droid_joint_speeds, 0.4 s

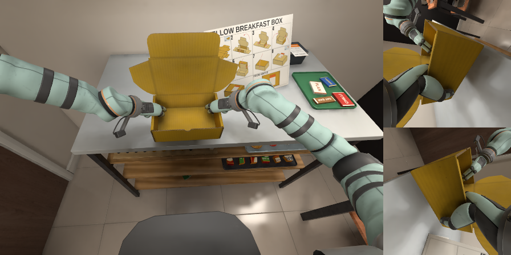R joints 38 43 -33 108 76 -70 -27, 515 -125 937, 52 -5 -85, 9 100 -1, 4, tips 11 33 103, 17 50 104, 3 51 105. L joints 105 52 -124 110 7 -18 66, 512 100 938, 53 6 -85, -12 99 0, 4, tips 11 -34 103, 18 -50 104, 4 -52 106. Torso joints 285. Base. Camera 112 -4 1403, 58 -4 -81, -7 -100 1

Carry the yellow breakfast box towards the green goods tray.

[0.00, 0.00, 0.00, 0.01, -0.01, 0.00, 0.01, 1.00, 0.000, 0.000, 0.000, 0.000, 0.000, 0.000, 0.000, 0.000, 0.000, 0.00, 0.01, 0.00, 0.01, 0.00, 0.00, 0.00, 1.00, 0.000, 0.000, 0.000, 0.000, 0.000, 0.000, 0.000, 0.000, 0.000, 0.000, 0.048, -0.306, -0.001]
